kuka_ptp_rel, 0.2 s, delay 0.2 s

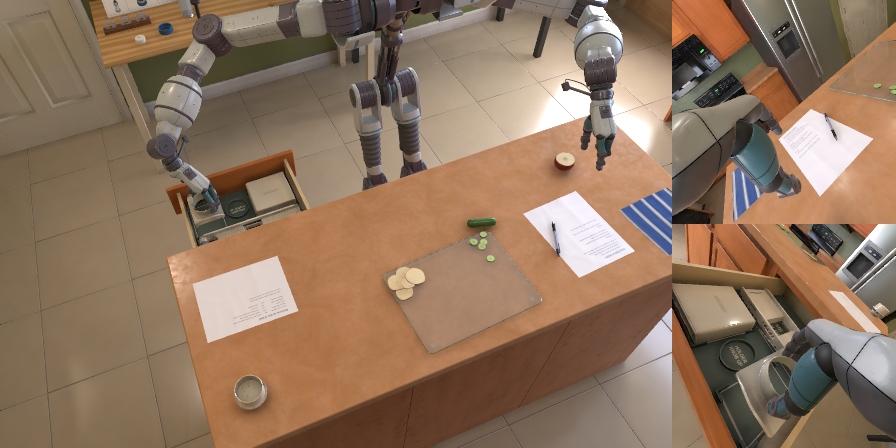R joints 122 127 -128 80 -59 61 90, 154 -828 118, 1 -2 -100, 86 52 0, 80, tips 22 8 153, 30 107 154, 6 109 155. L joints 61 67 -47 112 58 -56 27, 703 343 377, 17 -5 -98, -95 25 -17, 58, tips 21 -5 153, 21 -111 154, 8 -54 93. Torso joints 550. Base. Camera 1580 -795 1681, -58 19 -79, 37 93 -5

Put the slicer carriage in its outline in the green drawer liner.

R: PTP_REL {A1 0.14, A2 -0.02, A3 -0.16, A4 -0.18, A5 0.19, A6 -0.06, A7 -0.27}
R: GRIP(65.1)
L: PTP_REL {A1 0.14, A2 0.04, A3 0.10, A4 0.09, A5 0.03, A6 -0.09, A7 0.02}
L: GRIP(57.8)
